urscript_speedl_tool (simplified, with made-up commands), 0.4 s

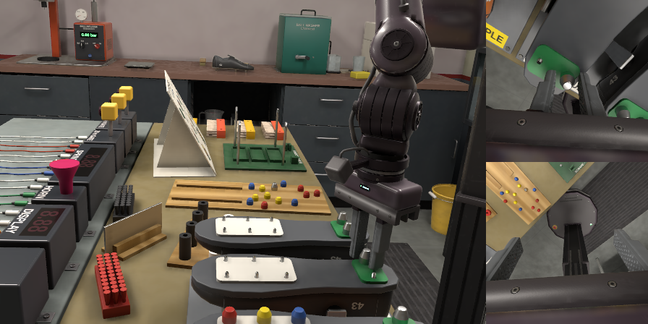R 226 -103 1371, 0 100 0, 58 0 81, 110. L 194 334 609, 0 100 0, -55 0 84, 27. Base. Camera 487, 2 32 95, 100 -5 0

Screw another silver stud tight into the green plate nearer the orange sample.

right: speedl(in_tool([0.000, 0.000, 0.000, 0.00, 0.00, 0.00]), a=5)
right: rq_move(0)
left: speedl(in_tool([0.001, 0.000, -0.001, 0.02, -0.01, -0.03]), a=5)
left: rq_move(255)
set_base([0.000, 0.000, 0.000])
